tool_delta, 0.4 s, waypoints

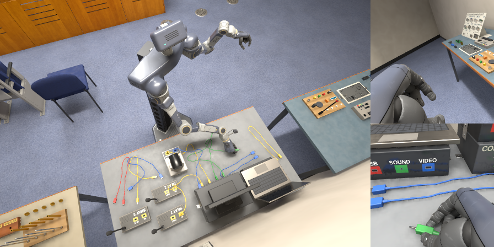R 410 1463 454, 62 79 3, 4 0 -100, 0, tips 16 35 125, 16 58 126, 6 44 70, -10 40 62, -21 39 56. L 448 1002 1100, 42 88 -20, -87 34 -35, 14, tips 15 -27 124, 15 -67 125, 6 -43 74, -10 -40 66, -22 -39 60. Base. Camera 1477, 0 90 43, 100 0 0

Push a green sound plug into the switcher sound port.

R507501490500500500499t499509497i501492497m500500495r500501495l500501496 L500500500500500500501t499500500i500500500m500500500r500500500l501500499 B500501500
